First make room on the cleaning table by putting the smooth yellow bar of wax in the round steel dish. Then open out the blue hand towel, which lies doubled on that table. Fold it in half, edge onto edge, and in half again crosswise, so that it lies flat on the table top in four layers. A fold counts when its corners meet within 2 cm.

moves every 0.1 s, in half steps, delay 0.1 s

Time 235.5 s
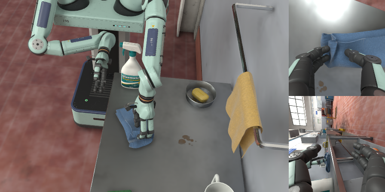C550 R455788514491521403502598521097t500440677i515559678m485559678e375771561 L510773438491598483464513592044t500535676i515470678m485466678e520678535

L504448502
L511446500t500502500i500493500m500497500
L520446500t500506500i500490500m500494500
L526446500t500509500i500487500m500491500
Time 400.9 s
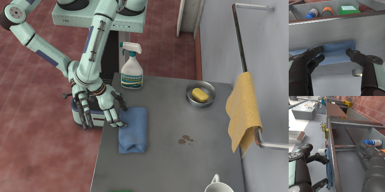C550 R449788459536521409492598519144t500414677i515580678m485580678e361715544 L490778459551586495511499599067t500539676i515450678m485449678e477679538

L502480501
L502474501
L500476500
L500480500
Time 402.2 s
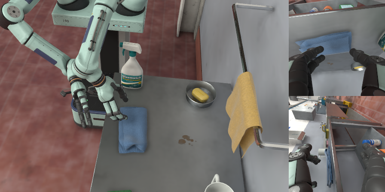C550 R446786464536521409492598519152t500408677i515590678m485590678e355713546 L491760459550586496510499600084t500554677i515447678m485447678e480666542

R468482545 L564414508499482522500t500512500i500488500m500488500
R468482545e462480517 L578424512499478523500t500511500i500488500m500489500
R468482545 L583428514498476525500t500512500i500489500m500489500
R468482545 L585432515497474527500t500512500i500489500m500489500
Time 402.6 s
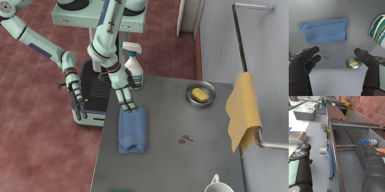C550 R439783473536521409491598519152t500408677i515591678m485590678e347709550 L504743461537593500497501600113t500569677i515433679m485433678e496655546

R468480543 L586430513497474527500t500509500i500489500m500488500
R473484538 L578438512498476525500t500510500i500488499m500488499
R476486531 L570444510499480523500t500510500i500488499m500489499
R485492520 L547464507500486515500t500512500i500490500m500490500
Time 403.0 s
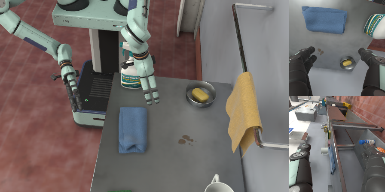C550 R433779482536521409492598519152t500408677i515591678m485590678e340707554 L520729464518598503479501598140t500582677i515419678m485419678e512648550

L521484502499494506500i500493500m500492500
Lm500496500
Li500499500
hold
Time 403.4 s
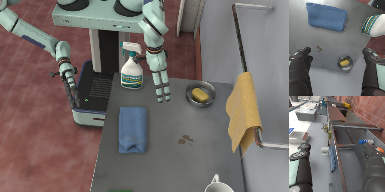C550 R432778483536521409492598519152t500408677i515591678m485590678e339706555 L525726464513599503475500597152t500592677i515410678m485409678e514648550

hold
hold
hold
hold
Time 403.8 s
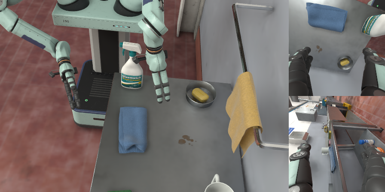C550 R432778483536521409492598519152t500408677i515591678m485590678e339707555 L525726464514599504475500597152t500592677i515409678m485409678e514648550

hold
hold
hold
hold
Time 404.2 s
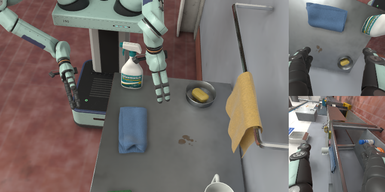C550 R432778483536521409492598519152t500408677i515591678m485590678e339707555 L525726464514599504475500597152t500592677i515409678m485409678e514648550

done
